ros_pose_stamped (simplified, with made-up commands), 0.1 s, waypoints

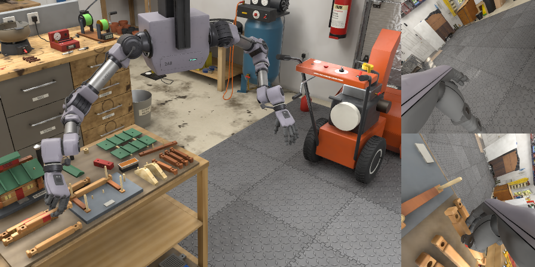R 499 -675 817, 9 -48 -87, 92 38 -11, 12, tips 14 34 124, 22 61 125, 5 60 125, -11 40 60, -27 38 55. L 302 443 738, 0 0 -100, -100 0 0, 96, tips 15 12 123, 26 -105 124, 5 -106 125, -16 -106 122, -40 -102 103. Base. Camera 1726 -663 1755, -79 36 -49, 42 91 -1
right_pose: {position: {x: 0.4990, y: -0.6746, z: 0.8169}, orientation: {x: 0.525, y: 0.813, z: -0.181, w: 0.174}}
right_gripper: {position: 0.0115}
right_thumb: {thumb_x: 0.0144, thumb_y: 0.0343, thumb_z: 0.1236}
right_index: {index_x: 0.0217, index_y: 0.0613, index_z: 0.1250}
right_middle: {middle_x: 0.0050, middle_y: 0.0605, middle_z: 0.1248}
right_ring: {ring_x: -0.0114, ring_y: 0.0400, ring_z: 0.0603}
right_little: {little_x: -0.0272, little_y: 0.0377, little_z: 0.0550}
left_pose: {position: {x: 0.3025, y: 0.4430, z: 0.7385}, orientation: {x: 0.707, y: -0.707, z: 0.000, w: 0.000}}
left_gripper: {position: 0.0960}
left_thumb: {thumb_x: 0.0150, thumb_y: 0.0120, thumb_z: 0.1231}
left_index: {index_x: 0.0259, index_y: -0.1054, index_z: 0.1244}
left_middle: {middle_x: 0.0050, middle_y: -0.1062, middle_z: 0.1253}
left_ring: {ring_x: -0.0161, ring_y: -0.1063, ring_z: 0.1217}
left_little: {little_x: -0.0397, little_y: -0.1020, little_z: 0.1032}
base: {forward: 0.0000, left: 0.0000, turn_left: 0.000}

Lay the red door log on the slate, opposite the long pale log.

right_pose: {position: {x: 0.4784, y: -0.5930, z: 0.8697}, orientation: {x: 0.526, y: 0.813, z: -0.184, w: 0.169}}
right_gripper: {position: 0.0008}
right_thumb: {thumb_x: 0.0199, thumb_y: 0.0687, thumb_z: 0.1058}
right_index: {index_x: 0.0198, index_y: 0.0411, index_z: 0.1167}
right_middle: {middle_x: 0.0050, middle_y: 0.0415, middle_z: 0.1148}
right_ring: {ring_x: -0.0115, ring_y: 0.0414, ring_z: 0.0571}
right_little: {little_x: -0.0272, little_y: 0.0391, little_z: 0.0525}
left_pose: {position: {x: 0.3033, y: 0.4429, z: 0.7386}, orientation: {x: 0.707, y: -0.707, z: 0.001, w: 0.000}}
base: {forward: 0.0002, left: 0.0000, turn_left: 0.001}
